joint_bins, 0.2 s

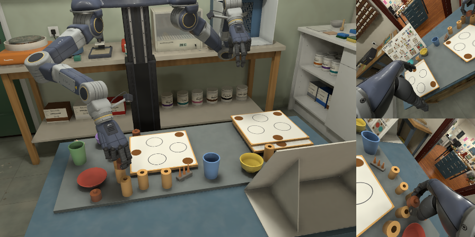R joints 31 70 -89 68 60 -48 18, 637 -113 108, 0 0 -100, 91 41 0, 27, tips 15 25 124, 24 67 125, 6 68 125, -10 43 56, -22 41 51. L joints -76 -57 134 129 79 -106 6, 300 380 300, 0 0 -100, -100 0 0, 96, tips 15 12 123, 23 -106 124, 6 -106 125, -10 -40 66, -21 -39 60. Torso joints 644. Base. Camera 1370 -43 649, -86 14 -48, 18 98 -3

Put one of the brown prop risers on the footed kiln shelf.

110 127 126 131 113 125 153 34 128 128 128 128 128 128 128 128 128 128 128 128 128 128 128 128 127 128 128 128 128 128 255 128 128 128 128 128 128 128 128 128 128 128 128 128 128 128 128 128 128 128
